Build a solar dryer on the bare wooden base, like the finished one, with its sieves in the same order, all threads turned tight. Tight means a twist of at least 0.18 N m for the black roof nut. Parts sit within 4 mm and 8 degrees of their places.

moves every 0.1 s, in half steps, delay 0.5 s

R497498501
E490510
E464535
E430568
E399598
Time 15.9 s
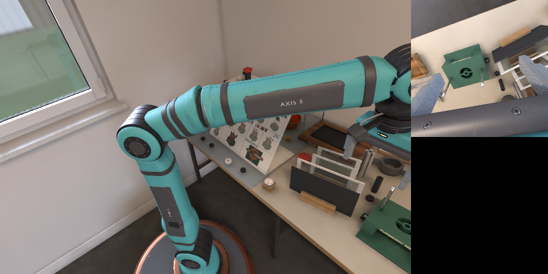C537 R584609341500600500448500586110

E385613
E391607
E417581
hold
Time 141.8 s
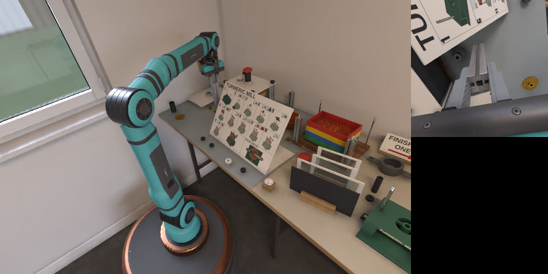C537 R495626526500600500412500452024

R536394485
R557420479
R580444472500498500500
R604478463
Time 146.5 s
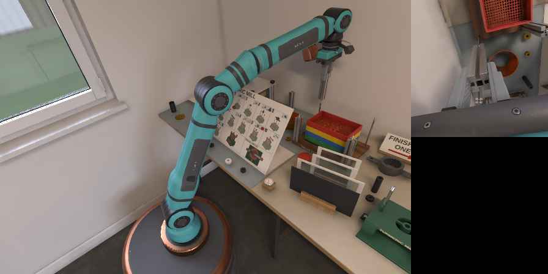C537 R618621486500600500419500441024

hold
hold
hold
R497510500
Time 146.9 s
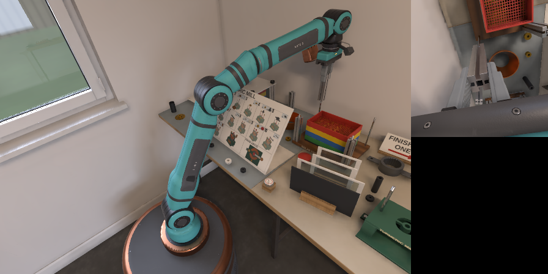C537 R618623486500600500419500441024

R497526500
R497548500
R497562500
R496570499
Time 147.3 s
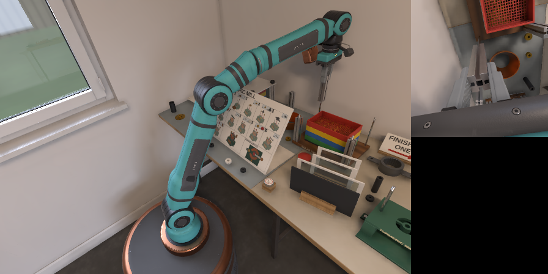C537 R618623486500600500419500441024

R497574500
R497574500
R497576500
R497574500
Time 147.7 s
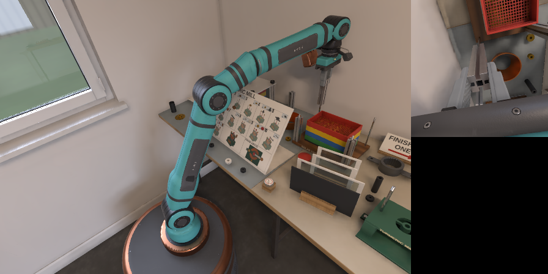C537 R618631486500600500419500441024

R496572499
R498560499
R498548499
R498530499
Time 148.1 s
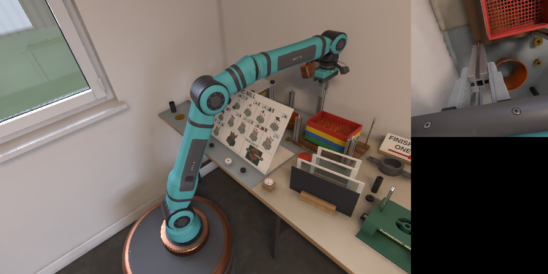C537 R618644486500600499419500441024

R497520500
R497508500
hold
hold
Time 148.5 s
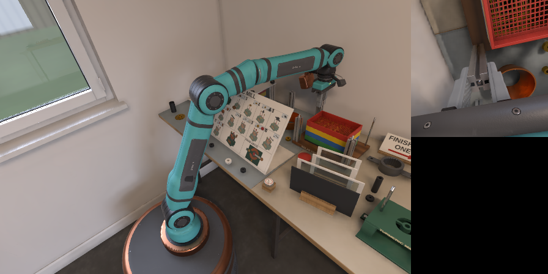C537 R618656486500600500419500441024

R497498500500500500514
hold
hold
hold
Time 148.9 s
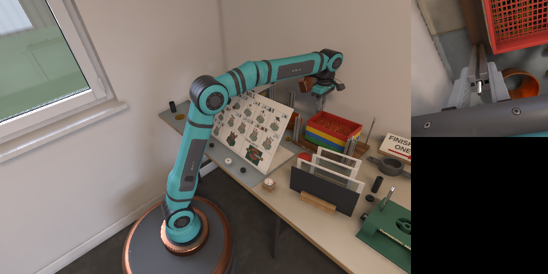C537 R618659486500600500419500441024

hold
hold
R498498499
hold
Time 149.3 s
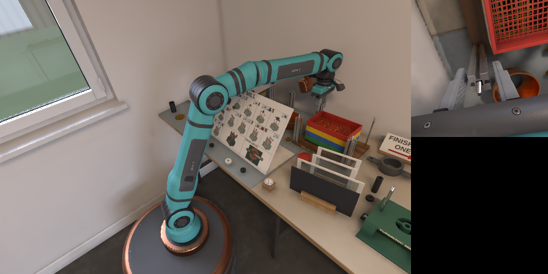C537 R618659486500600500419500441038

R498486499
R497472500
R497446500
R497428500
R495422504
R494430508
R491450519498492499500
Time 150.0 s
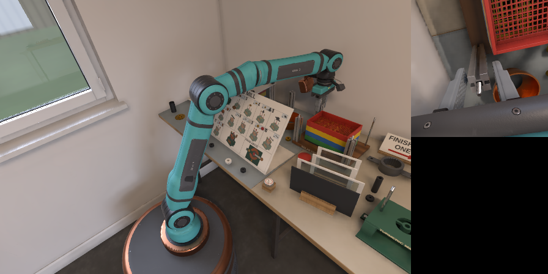C537 R618659486500600500419500441038

R488468526497482498503
R484482535493460492500
R482488539488438486500
R480492546486414480500
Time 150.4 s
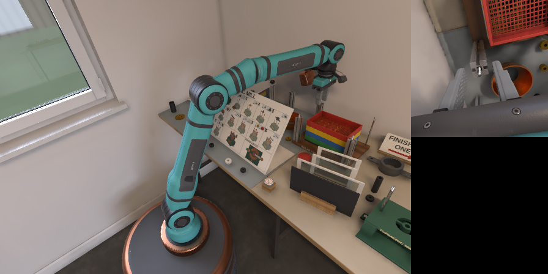C537 R618647486500600500419500441038

R481496550486398475500
R482500556491388472500
R482500557495388471500
R482500557499398473500
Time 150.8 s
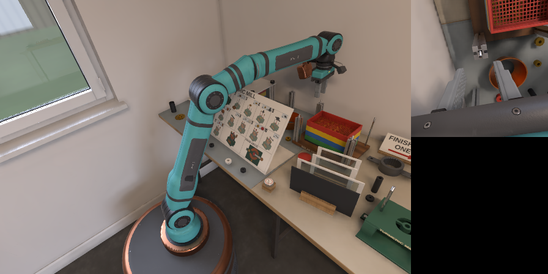C537 R616642491503600497429500430041

R483502554502414476500
R482504549503438482500
R481504545504462491500
R471508560501482496500
